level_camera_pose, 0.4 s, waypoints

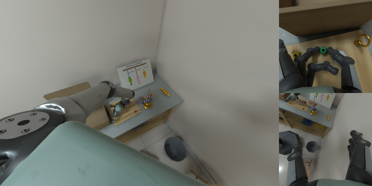R 568 339 76, -34 65 68, 66 -35 66, 126, tips 0 -75 145, 23 74 147, 0 74 147, -23 74 147. L -256 860 423, -57 81 -16, -25 1 97, 19, tips 0 14 145, 23 -104 128, 0 -23 147, -23 22 98. Base. Head 23 52. Camera 887, 0 78 62, 100 0 0
R642585269466565568566465566126t500500500i500500500m500500500r500500500 L436715356443581484475501597019t500500500i500500500m500500500r500500500 B500500500 E500500

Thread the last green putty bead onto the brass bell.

L436715356443581484475502597003t500499501m500506500
